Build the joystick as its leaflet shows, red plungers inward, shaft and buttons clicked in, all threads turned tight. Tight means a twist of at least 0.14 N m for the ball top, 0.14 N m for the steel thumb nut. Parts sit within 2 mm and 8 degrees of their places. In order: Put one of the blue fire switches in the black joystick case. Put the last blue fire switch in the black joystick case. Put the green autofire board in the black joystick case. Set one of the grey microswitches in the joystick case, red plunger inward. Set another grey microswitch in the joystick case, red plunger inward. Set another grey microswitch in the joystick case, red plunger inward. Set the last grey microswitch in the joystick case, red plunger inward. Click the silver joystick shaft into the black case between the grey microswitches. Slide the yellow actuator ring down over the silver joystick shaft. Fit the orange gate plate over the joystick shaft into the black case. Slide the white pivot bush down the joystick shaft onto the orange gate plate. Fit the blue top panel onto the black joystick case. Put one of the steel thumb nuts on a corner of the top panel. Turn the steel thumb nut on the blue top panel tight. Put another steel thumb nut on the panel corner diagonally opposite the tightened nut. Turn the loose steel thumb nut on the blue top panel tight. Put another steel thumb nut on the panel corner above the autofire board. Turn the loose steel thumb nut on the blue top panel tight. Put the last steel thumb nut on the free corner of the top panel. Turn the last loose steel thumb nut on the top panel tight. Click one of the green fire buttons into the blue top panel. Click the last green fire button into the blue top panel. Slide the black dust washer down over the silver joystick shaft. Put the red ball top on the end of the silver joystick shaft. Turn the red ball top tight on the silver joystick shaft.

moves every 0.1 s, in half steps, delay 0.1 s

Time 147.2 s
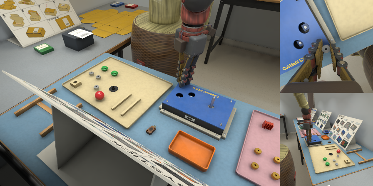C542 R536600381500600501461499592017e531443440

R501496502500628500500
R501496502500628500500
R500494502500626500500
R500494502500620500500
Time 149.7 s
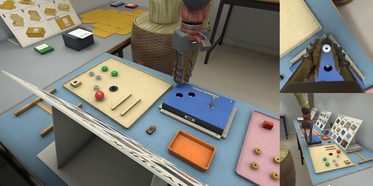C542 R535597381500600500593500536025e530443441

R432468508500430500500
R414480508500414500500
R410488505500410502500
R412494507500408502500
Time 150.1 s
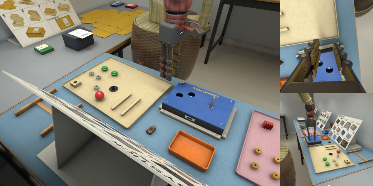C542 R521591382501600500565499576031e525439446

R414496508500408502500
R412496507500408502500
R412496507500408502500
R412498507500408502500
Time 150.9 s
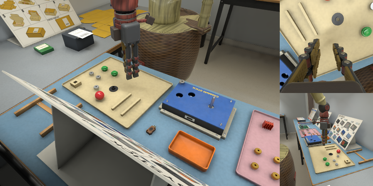C542 R485591383501600500445501584031e511441446

R412498507501408502500
R410504507500408502500
R412512505499408504500
R416528506499414504500
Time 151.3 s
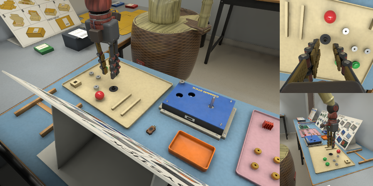C542 R467592384501600500406501533031e503443444

R426544507499422504500
R451554506500446502500
R477550503500472502500
R493530502
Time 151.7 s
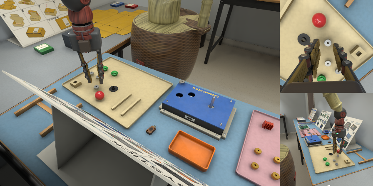C542 R454601385501600500401501487031e493449439

R500510502
R501498502500500502500
hold
hold
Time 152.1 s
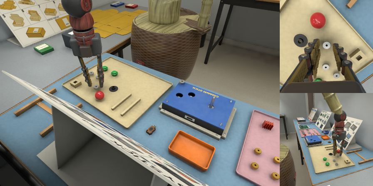C542 R454604385500600500401500485031e491451437

R498510501
R500522502
R500522502
hold
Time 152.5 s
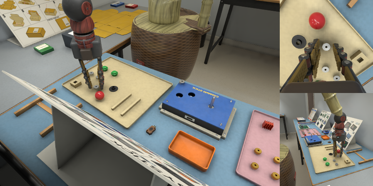C542 R454607385500600500401500485031e490453436

R500498502
R501496504500500500479
hold
hold
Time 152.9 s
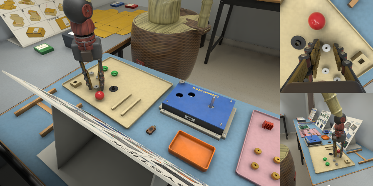C542 R454608385500600500401500485031e490453435

hold
hold
hold
hold
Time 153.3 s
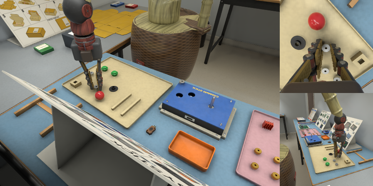C542 R453608385500600500401500485018e490453435

hold
hold
hold
hold
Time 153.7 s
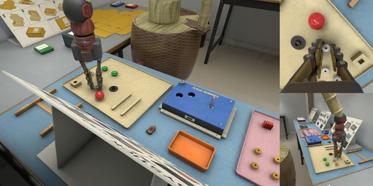C542 R454608385500600500401500485017e490453435

hold
R504472501498498500500
R511448497498492500500
R534424486500472500500
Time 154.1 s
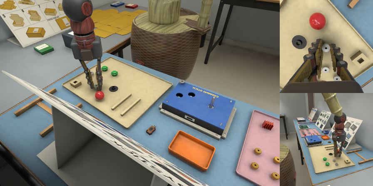C542 R454605384500600499401500484017e491453436

R562422474502450500500
R589438456500428500500
R608466446500412500500
R615488442500404498500
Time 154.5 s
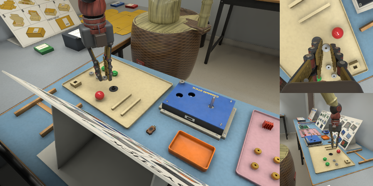C542 R468592378499600500415499448017e501445440

R618494440500404498500
R617498442500404498500
R617498444499404498500
R617498444499404498500
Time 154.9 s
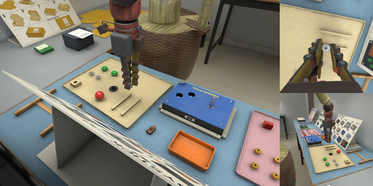C542 R491591365499600501466500406017e511445435

R619498443499402498500
R619498443499402498500
R617498442499404498500
R617498442499404498500
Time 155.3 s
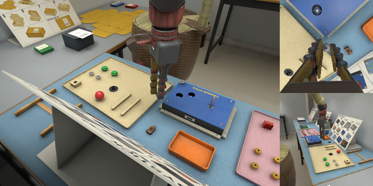C542 R515591353499600500533501406017e521447429

R617496442500404500500
R617498442500404500500
R617500444499404498500
R605506450499412498500
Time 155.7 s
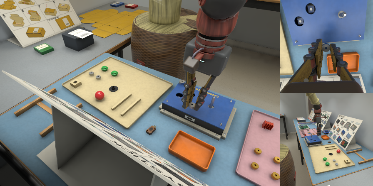C542 R538591341498600501585502447017e531452421

R591512457499426498500
R563516470499448498500
R537518482499468498500
R516516496499484498500
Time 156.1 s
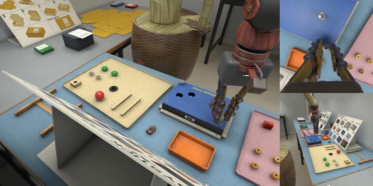C542 R555594332499600500600501490017e540458414

R504510501
hold
R500500502
R501498502
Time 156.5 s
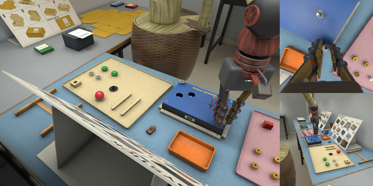C542 R556597332500600500600500495017e541460412

hold
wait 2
R500498502
R500502502
R500504502
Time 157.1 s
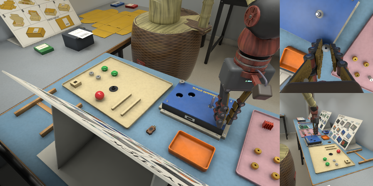C542 R556597332500600500600500495017e541460412

R499504504
R499502504
hold
hold
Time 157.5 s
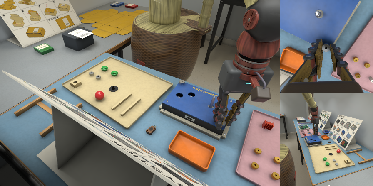C542 R556598332500600500600500495017e541460411

R500500502500550500500
R500500502500600500500
R500500502500626500500
R500500502500628500500
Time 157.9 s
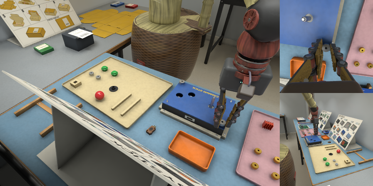C542 R556598332500600500588500453017e541461411

R500500502500628500500
R499500504500628500500
R499500504500628500500
R499500504500628500500
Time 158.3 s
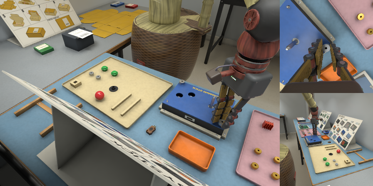C542 R556598332499600500507500400017e541461411

R499500504500628500500
R499500504500628500500
R499500504500628500500
R499498504500628500500
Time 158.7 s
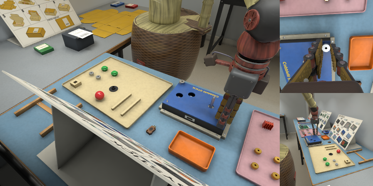C542 R556598332499600501435500424017e541461411

R499498504500628500500
R499498504500628500500
R500498502500628500500
R500498502498628500500
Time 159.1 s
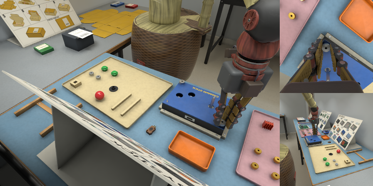C542 R556598332500600501400500504017e541461411

R500498502498628500500
R500498502500628500500
R500498502500628500500
R500498502498628500500
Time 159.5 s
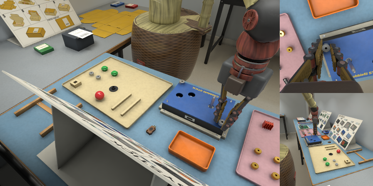C542 R556598332500600501441499580017e541461411

R500498502498628500500
R500498502500628500500
R500498502500626500500
R500498502500626500500
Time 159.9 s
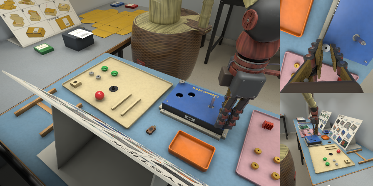C542 R556598332500600500526499596017e541461411

R500498502500626500500
R500498502500620500500
R500498502500578500500
R500498502500534500500
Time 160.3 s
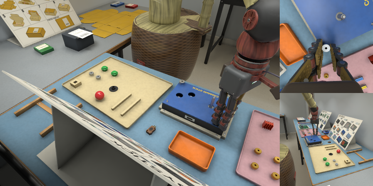C542 R556598332500600500590500544017e541461411

hold
hold
R499498504500494500510
R499498504500492500508
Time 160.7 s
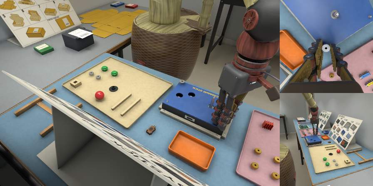C542 R556598332500600500593500538017e541461411

hold
R499498504500488500500
R499498504500448500500
R500496502498404500500
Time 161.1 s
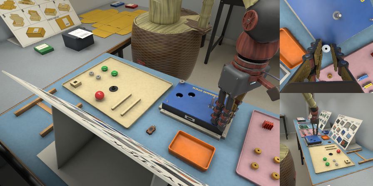C542 R556599332500600500589500546024e541461411

R501496502498378500500
R501496504500374502500
R499496506500374502500
R499496504500374500500
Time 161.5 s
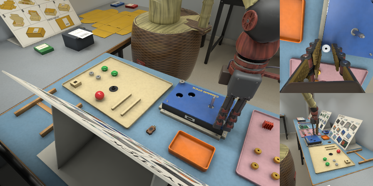C542 R556599332500600500514500599025e541461411

R499496504500372500500
R500496502500372500500
R500496502500374500500
R500496502500374500500
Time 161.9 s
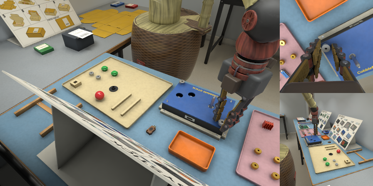C542 R556599332500600500440500580025e541461411

R498496501500374500500
R498496501500374500500
R500496502500374500500
R500496502500372500500
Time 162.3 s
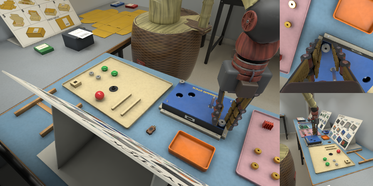C542 R555599332500600501400500504025e541461411

R500496502498372500500
R500496502498374500500
R501496502500374500500
R501496502500374502500
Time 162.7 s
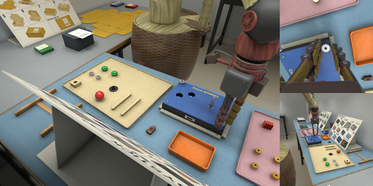C542 R555599332500600501435501424025e541461411

R501496502500374502500
R501496504500372500500
R501496502500372500500
R500496502498374500500
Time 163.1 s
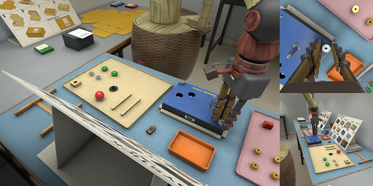C542 R556599332499600501519501402025e541461411

R501496502498374500500
R501496504500374500500
R501496504500374500500
R501496502500382500485
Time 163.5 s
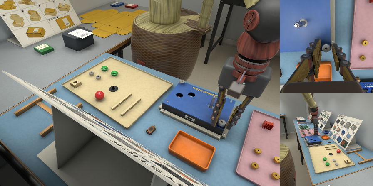C542 R556599332500600500588500453025e541461411

R500496502500428500500
hold
R499496504500500500500
R501496504498510500500
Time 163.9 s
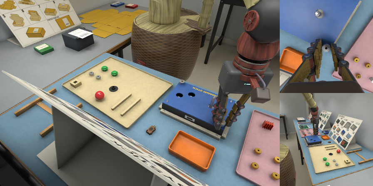C542 R556599332500600500600500494019e541461411

R501496502498552500500
R500496502500596500500
R500496502500622500500
R500496502500626500500
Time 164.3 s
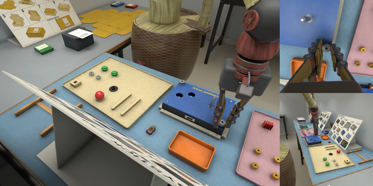C542 R556599332500600500581500442017e541461411

R500496502500626500500
R500496502500626500500
R500496502500628500500
R500496502500628500500
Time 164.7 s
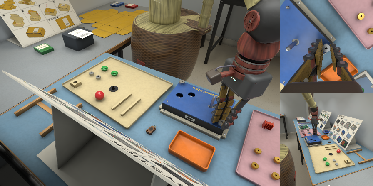C542 R556599332499600500517501401017e541461411

R500496502500626500500
R500496502498626500500
R500496502498626500500
R499496504500628500500
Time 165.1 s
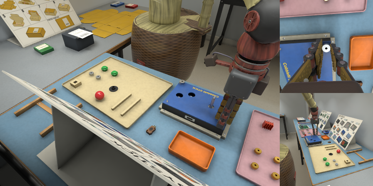C542 R556599332499600501433500425017e541461411

R499496504500628500500
R499496504500626500500
R499496504498626500500
R499496504498626500500
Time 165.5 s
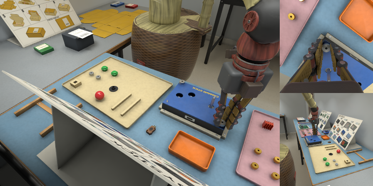C542 R556599332500600501400500505017e541461411

R499496504500628500500
R499496504500628498500
R499496504500626500500
R501496504500626500500
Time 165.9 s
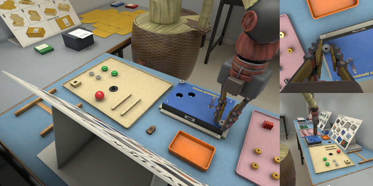C542 R556599332501600501442500582017e541461411

R501496504500626500500
R501496504500628500500
R501496504500628500500
R501496504500626500500
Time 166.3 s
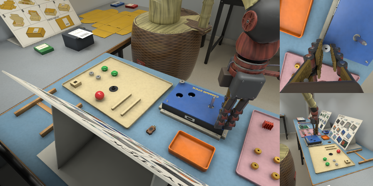C542 R556599332500600500538500592017e541461411

R501496504500626500500
R501496504500618500500
R501496504500576500500
R501496504500532500500
